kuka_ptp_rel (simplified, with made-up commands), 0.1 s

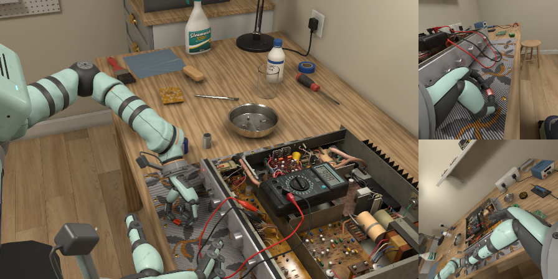R joints 40 77 54 124 -111 114 -98, 391 -301 1181, 31 93 -18, 84 -36 -40, 81, tips 13 -10 103, 18 89 104, 3 90 105. L joints 87 66 -77 110 123 -40 18, 485 55 798, -41 -35 -84, -65 76 0, 7, tips 15 -25 90, 15 -52 91, 5 -37 57. Torso joints 115. Camera 317 -610 1542, 28 76 -59, 94 -34 0

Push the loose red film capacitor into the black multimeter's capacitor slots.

L: GRIP(0.0)
